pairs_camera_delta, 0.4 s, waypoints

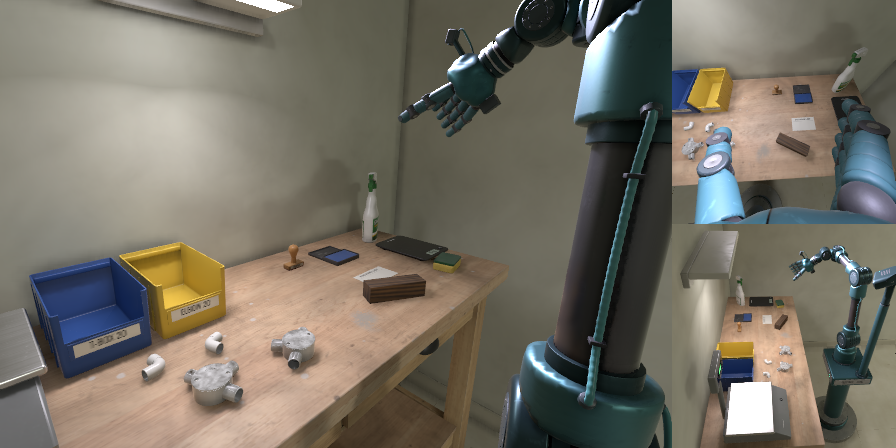R 193 -225 730, -57 41 71, 72 -17 67, 126, tips 0 -76 145, 35 74 147, 12 74 147, -12 74 147, -35 74 147. Camera 434, 2 -96 -27

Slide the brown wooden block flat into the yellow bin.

position x=+4 y=+11 z=+16 rotation rx=+0.2 ry=-1.2 rz=-2.9 grip=-6 thumb thumb_x=+0 thumb_y=+7 thumb_z=+0 index index_x=+0 index_y=-7 index_z=+0 middle middle_x=+0 middle_y=-7 middle_z=+0 ring ring_x=+0 ring_y=-7 ring_z=+0 little little_x=+0 little_y=-7 little_z=+0
